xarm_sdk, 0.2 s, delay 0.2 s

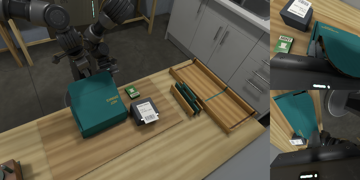R 483 -58 259, -2 21 -98, -99 -15 -2, 0. L 505 61 127, 74 9 -67, 18 -98 6, 2. Base. Camera 1073 -135 871, -54 32 -78, 40 91 9
right.set_servo_cartesian([483.4, -58.2, 259.4, -179.0, 12.1, -81.0])
right.set_gripper_position(0)
left.set_servo_cartesian([505.4, 61.5, 126.5, 174.5, -47.7, 14.3])
left.set_gripper_position(13)
base.move(0.0, 0.0, 0.0)

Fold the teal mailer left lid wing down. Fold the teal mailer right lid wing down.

right.set_servo_cartesian([481.8, -53.7, 238.8, -180.1, 12.1, -82.9])
right.set_gripper_position(2)
left.set_servo_cartesian([506.2, 64.0, 125.5, 174.4, -47.2, 14.8])
left.set_gripper_position(175)
base.move(0.2, 0.0, 0.0)
